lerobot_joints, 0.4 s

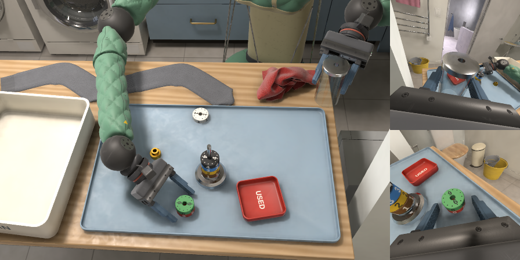R joints 76 15 -70 54 -65 60 -60, 1036 97 20, 7 82 -57, 100 -9 0, 77. L joints 126 77 -118 136 29 -54 -101, 714 349 259, 96 -9 -26, -9 -100 0, 57. Torso joints 508. Camera 1428 387 1023, -50 -29 -82, -42 90 -6
{"right_j1.pos": 75.9, "right_j2.pos": 14.6, "right_j3.pos": -70.2, "right_j4.pos": 54.2, "right_j5.pos": -65.5, "right_j6.pos": 60.0, "right_j7.pos": -59.8, "right_grip.pos": 70, "left_j1.pos": 126.3, "left_j2.pos": 77.2, "left_j3.pos": -117.8, "left_j4.pos": 136.4, "left_j5.pos": 28.8, "left_j6.pos": -53.6, "left_j7.pos": -100.9, "left_grip.pos": 52, "t1.pos": 508.5}

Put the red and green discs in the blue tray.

{"right_j1.pos": 78.8, "right_j2.pos": 16.5, "right_j3.pos": -71.1, "right_j4.pos": 55.6, "right_j5.pos": -63.8, "right_j6.pos": 61.0, "right_j7.pos": -57.9, "right_grip.pos": 70, "left_j1.pos": 126.4, "left_j2.pos": 77.4, "left_j3.pos": -117.8, "left_j4.pos": 136.4, "left_j5.pos": 28.9, "left_j6.pos": -53.5, "left_j7.pos": -101.0, "left_grip.pos": 43, "t1.pos": 507.9}
